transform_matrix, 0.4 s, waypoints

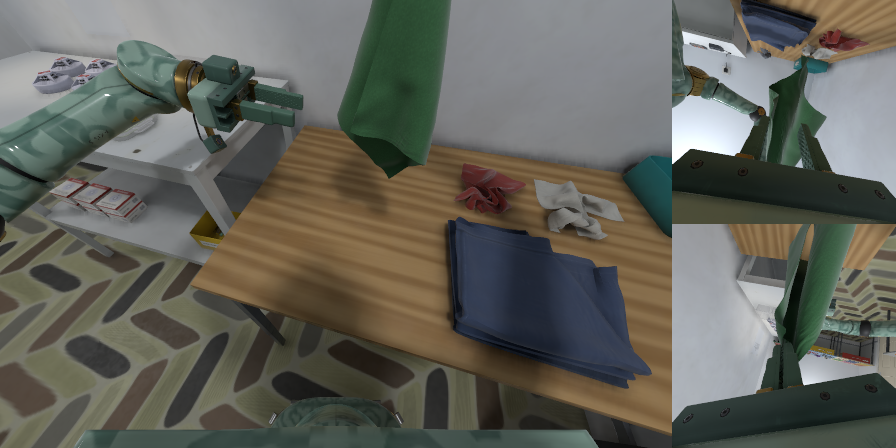R 538 -103 1334, 42 70 -58, -89 19 -42, 2. L 537 68 1086, -16 -98 -14, 99 -17 3, 40. Base. Head 0 52. Camera 195 0 1245, 62 0 -79, 0 -100 0
right matrix: 0.188 -0.887 0.423 0.538 -0.689 0.188 0.700 -0.103 -0.700 -0.422 -0.575 1.334; gripper: 0.002
left matrix: 0.051 0.986 -0.160 0.537 0.129 -0.165 -0.978 0.068 -0.990 0.029 -0.135 1.086; gripper: 0.040
base: 0.000 0.000 0.000
head: 0.000 0.907

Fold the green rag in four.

right matrix: 0.188 -0.887 0.422 0.538 -0.689 0.187 0.701 -0.104 -0.700 -0.423 -0.575 1.334; gripper: 0.001
left matrix: 0.009 0.991 -0.130 0.536 0.091 -0.130 -0.987 0.065 -0.996 -0.003 -0.091 1.091
